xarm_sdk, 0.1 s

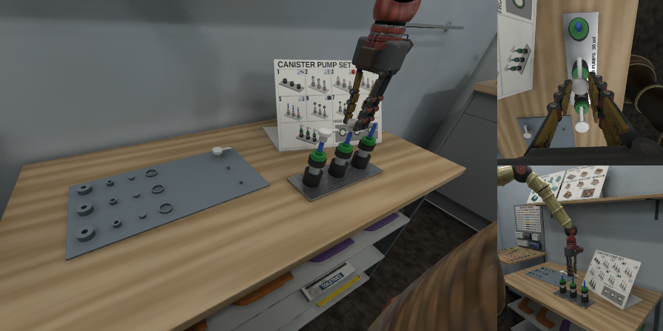R 571 -238 182, 0 0 -100, -98 -19 0, 29. Base. Camera 156 201 397, 76 -29 -57, -32 -95 6
arm.set_servo_cartesian([571.3, -238.3, 181.9, -179.8, 0.0, -78.9])
arm.set_gripper_position(188)
base.move(0.0, 0.0, 0.0)

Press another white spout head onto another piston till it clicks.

arm.set_servo_cartesian([570.2, -236.3, 169.8, -179.8, -0.3, -78.8])
arm.set_gripper_position(131)
